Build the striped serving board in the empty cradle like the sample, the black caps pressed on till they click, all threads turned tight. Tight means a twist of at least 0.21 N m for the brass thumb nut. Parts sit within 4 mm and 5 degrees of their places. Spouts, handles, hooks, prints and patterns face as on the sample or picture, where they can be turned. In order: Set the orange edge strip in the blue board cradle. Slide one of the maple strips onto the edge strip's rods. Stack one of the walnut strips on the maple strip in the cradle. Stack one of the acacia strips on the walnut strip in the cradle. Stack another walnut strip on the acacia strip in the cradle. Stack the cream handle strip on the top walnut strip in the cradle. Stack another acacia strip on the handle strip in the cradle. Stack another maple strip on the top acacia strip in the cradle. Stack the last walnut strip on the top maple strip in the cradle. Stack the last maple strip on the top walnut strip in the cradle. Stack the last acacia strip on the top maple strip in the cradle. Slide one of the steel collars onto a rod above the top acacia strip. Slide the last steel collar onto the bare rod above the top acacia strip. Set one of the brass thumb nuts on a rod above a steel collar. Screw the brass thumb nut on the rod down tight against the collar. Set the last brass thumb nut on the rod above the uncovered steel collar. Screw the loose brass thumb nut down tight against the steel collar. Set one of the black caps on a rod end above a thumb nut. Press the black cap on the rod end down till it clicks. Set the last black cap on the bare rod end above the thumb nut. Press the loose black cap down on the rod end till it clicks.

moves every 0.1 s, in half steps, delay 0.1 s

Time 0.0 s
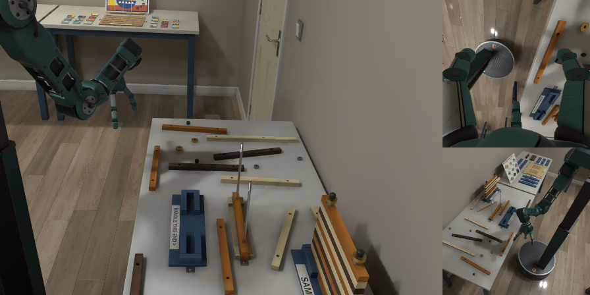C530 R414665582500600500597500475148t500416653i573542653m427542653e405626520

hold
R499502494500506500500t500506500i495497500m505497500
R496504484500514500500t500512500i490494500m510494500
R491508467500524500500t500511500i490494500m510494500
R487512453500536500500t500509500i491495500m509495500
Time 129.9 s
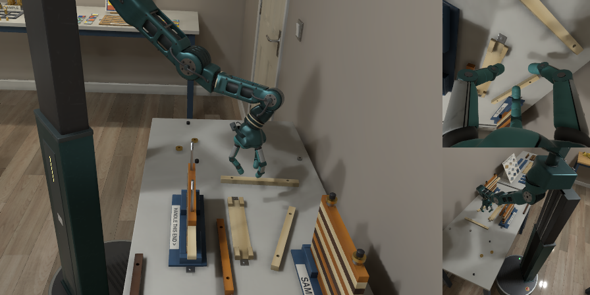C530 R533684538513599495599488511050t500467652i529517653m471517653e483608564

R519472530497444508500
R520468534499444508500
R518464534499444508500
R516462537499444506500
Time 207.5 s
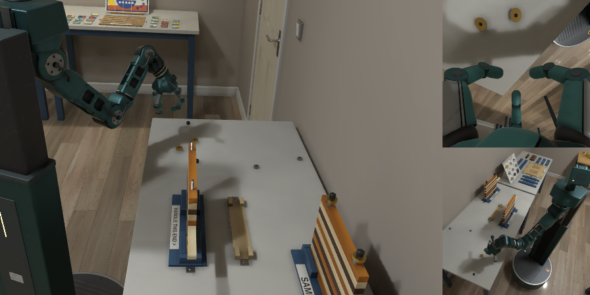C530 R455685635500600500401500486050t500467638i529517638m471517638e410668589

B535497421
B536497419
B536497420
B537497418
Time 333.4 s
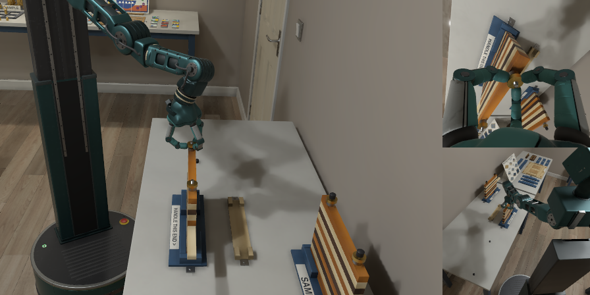C530 R486661526525597496596475485022t500478636i516509635m484509636e436591565

R498498500500610500500
R498498500500610500500
R500498500500610500500
R500498500500610498500
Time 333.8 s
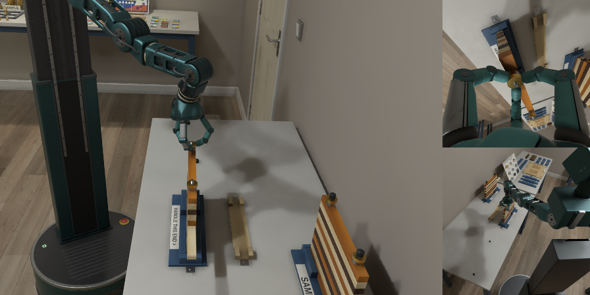C530 R485661525515597480561475425022t500479636i516509635m484509636e436590564

R498498500500610498500
R498498500500610498500
R500500500500610498500
R500500500500612498500i491495495m511495493
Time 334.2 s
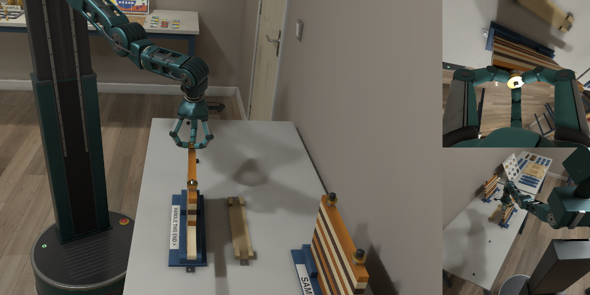C530 R484661525493597476476475406022t500479636i516509635m484509636e433595564

R500498500498610500500
R500498500498610500500
R500500500498610498500
R500500500496612498500i491495494m511495493
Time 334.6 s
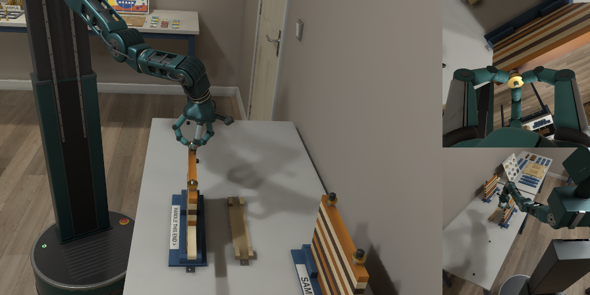C530 R484661526477597490414475455022t500479636i516509636m484509636e430600566

R500498500496612500500m511495493
R500498500498608500500m511496493
R502500498498590498500m511496493
R502500498496566498500t500506496m511496493
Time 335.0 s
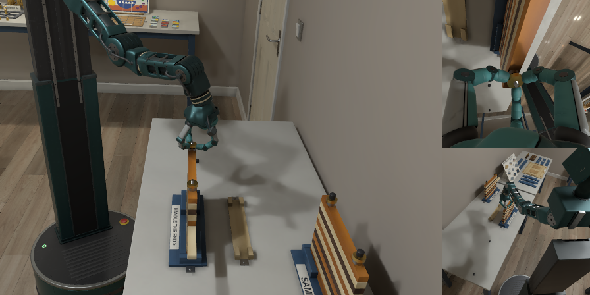C530 R483661526475597508406474522022t500479636i516509636m484509636e430603567

R500498498496536500500t500505497i493496496m509497494
Rt500504498i494497497m508498495
Ri494497497m508498495
Ri494497497m508497495
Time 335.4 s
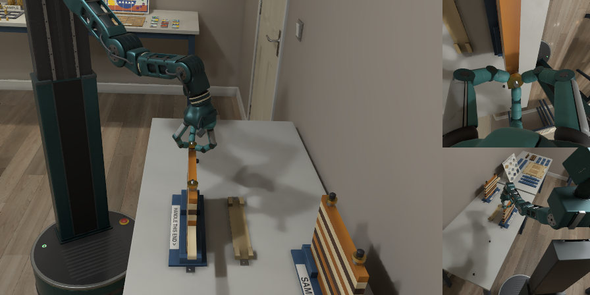C530 R484661526478597512413475543022t500478635i516509636m484509636e429604568

Rt500503498i495498497m507498496
Rt500501500i498499499m503499499
R500500498500496500500t500499500i501500500m499500500
R500500498500478500500t500499500
R500500498500456500500t500498500i501501500m499501500
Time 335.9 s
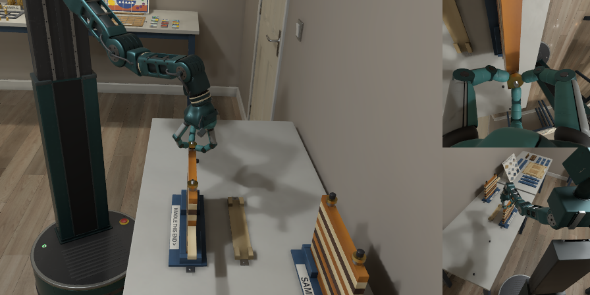C530 R484661526477597510412475540025t500477636i517510636m483510637e430604568

R498500498500426500500t500498500i502501500m498501500
R498500498500402500500t500497499i503502499m497502499
R500500500500392500500
R500500500500392500500t500499500i502501500
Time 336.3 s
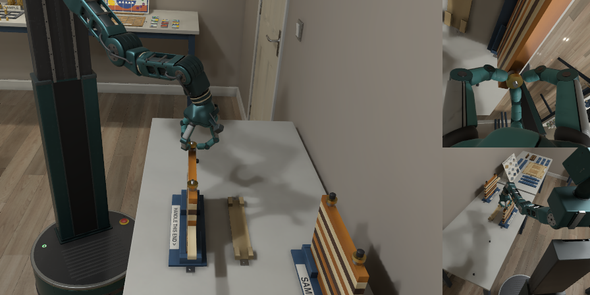C530 R483661525475597495405475482030t500474635i519511636m480511636e429603567

R502500500500390500500t500501500i502501500m498501500
R502500498500390500500t500501501i502501501
R500500498500390500500
R500498498500390500500
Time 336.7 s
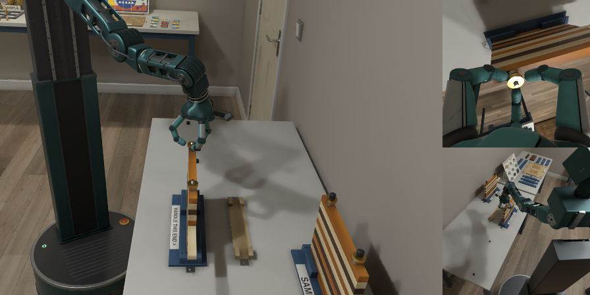C530 R484661525490597477459474413034t500475636i522512636m478512636e432598565

R502500500500390502500
R502500502500390502500
R502498502502390500500
R502500500502392500500
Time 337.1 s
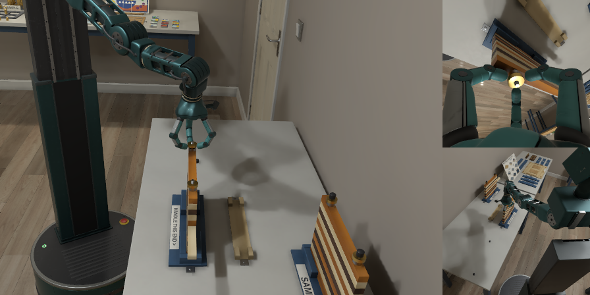C530 R484661525507597476528475408034t500475636i522513636m478513636e434593564

R502500500500390500500
R500500502500388500500
R500498502500390500500
R500500504500390500500
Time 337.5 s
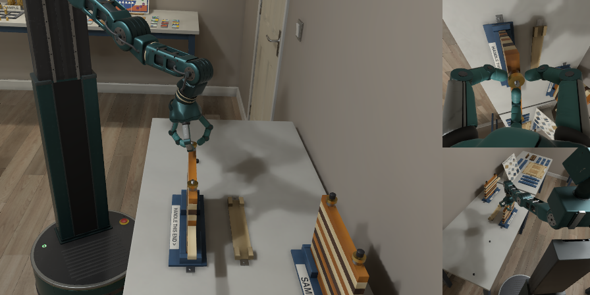C530 R485661525523597490588475459034t500475636i522513636m478513636e436589564

R500500504498390500500
R500500502498390500500
R500500502500392500500
R500500502500390502500
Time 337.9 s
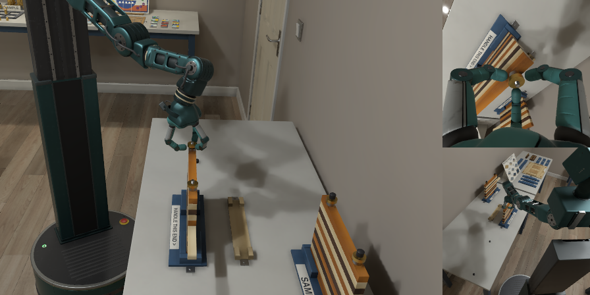C530 R485661526524597510589474538034t500475636i522513636m478513636e435594566

R500500502500390500500
R498500502500390500500
R498500500500390500500
R498500500500390500500
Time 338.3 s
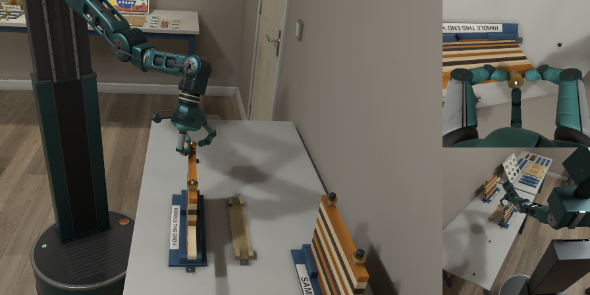C530 R485661527508597524531475591034t500475636i522513636m478513636e433599568

R498500500500392498500
R498500500500392498500
R498500498498412500500
R498500498498436500500
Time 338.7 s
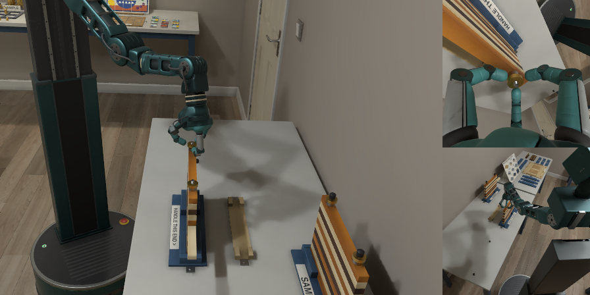C530 R484661526489597522456475586034t500475636i522513636m478513636e431603569

R500500500500464500500
R500500500
R500500500500498500500
hold
